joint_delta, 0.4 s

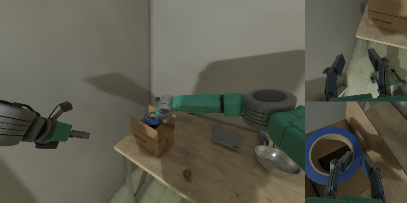R joints 98 18 71 74 63 53 67, 740 -114 1091, 65 5 -75, 8 -100 1, 19. L joints 154 36 25 136 -122 -34 -84, 488 247 1190, 66 -14 -73, -20 -98 1, 52. Torso joints 445. Base. Head -6 24. Camera 137 -8 1483, 91 -9 -41, -10 -100 0

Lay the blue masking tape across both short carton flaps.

R459492479489454468537481 L500500500501500500500500 B500500500
